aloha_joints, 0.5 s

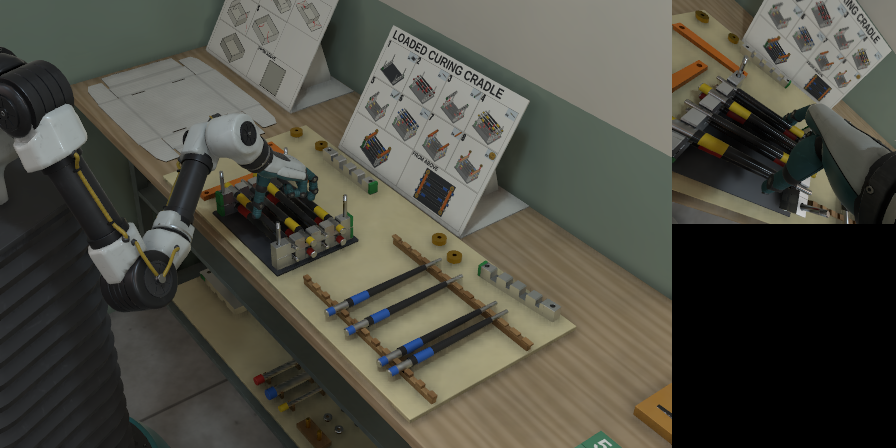R joints -2 27 122 7 -85 37, 416 -362 90, 0 0 -100, 90 -43 0, 96, tips 15 -12 123, 23 104 125, 6 106 125, -10 40 66, -21 40 59. Torso joints 348. Base. Camera -828 -1203 1138, 70 41 -59, 50 -87 0
[-0.034, 0.476, 2.132, 0.116, -1.482, 0.643, 1.00, 0.015, -0.012, 0.123, 0.023, 0.104, 0.125, 0.006, 0.106, 0.125, -0.010, 0.040, 0.066, -0.021, 0.040, 0.059, 0.348, 0.000, 0.000, 0.000]

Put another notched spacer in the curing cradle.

[0.223, 0.354, 1.912, 0.063, -1.511, 0.498, 0.63, 0.015, 0.012, 0.124, 0.024, 0.083, 0.126, 0.006, 0.083, 0.125, -0.010, 0.040, 0.066, -0.021, 0.040, 0.059, 0.348, 0.000, 0.000, 0.000]
